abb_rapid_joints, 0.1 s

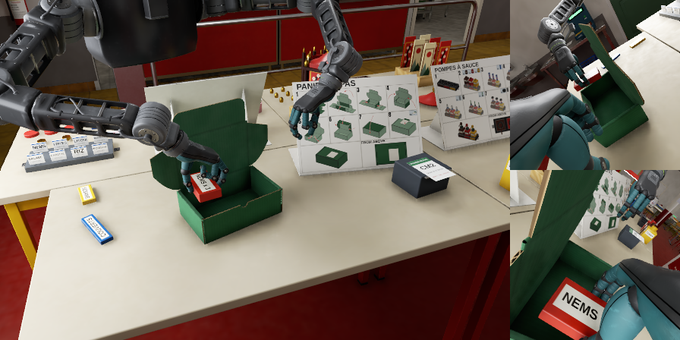R joints 62 50 -79 100 91 -51 -36, 504 -132 938, 0 0 -100, 24 97 -1, 53, tips 15 12 124, 23 80 125, 6 80 125, -10 42 57. L joints 97 45 -119 83 -37 55 95, 545 182 996, 0 -7 -100, 12 99 -7, 30, tips 15 -24 125, 24 -69 125, 6 -69 125, -10 -40 66. Torso joints 422. Base. Camera 1238 -548 1474, -67 53 -51, 63 77 -3
T_ROB_R: MoveAbsJ [62.0,50.5,-79.2,100.0,91.5,-50.5,-35.9], vmax, fine, tool0;
T_ROB_R: g_MoveTo 52.9;
T_ROB_R: Set_thumb [14.9,12.4,124.2];
T_ROB_R: Set_index [23.5,80.3,125.4];
T_ROB_R: Set_middle [6.1,80.3,125.3];
T_ROB_R: Set_ring [-10.0,42.3,56.5];
T_ROB_L: MoveAbsJ [97.5,45.3,-118.5,83.2,-36.7,55.0,95.3], vmax, fine, tool0;
T_ROB_L: g_MoveTo 30.4;
T_ROB_L: Set_thumb [14.7,-23.9,124.9];
T_ROB_L: Set_index [23.9,-69.2,125.1];
T_ROB_L: Set_middle [6.1,-69.5,125.2];
T_ROB_L: Set_ring [-9.7,-40.0,66.0];
Set_torso [421.6];
Set_base [0.0,0.0,0.0];

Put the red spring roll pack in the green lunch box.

T_ROB_R: MoveAbsJ [62.8,43.1,-79.6,95.5,92.8,-53.1,-40.6], vmax, fine, tool0;
T_ROB_R: g_MoveTo 38.4;
T_ROB_R: Set_thumb [16.3,30.4,122.1];
T_ROB_R: Set_index [22.9,71.3,124.5];
T_ROB_R: Set_middle [5.5,70.6,123.4];
T_ROB_R: Set_ring [-9.9,41.9,56.7];
T_ROB_L: MoveAbsJ [97.3,45.3,-118.5,83.2,-36.7,54.8,95.2], vmax, fine, tool0;
T_ROB_L: g_MoveTo 30.5;
T_ROB_L: Set_thumb [15.0,-24.8,124.4];
T_ROB_L: Set_index [23.8,-69.9,125.6];
T_ROB_L: Set_middle [6.1,-69.1,125.4];
T_ROB_L: Set_ring [-9.7,-40.0,66.6];
Set_torso [422.6];
Set_base [0.1,0.1,0.0];
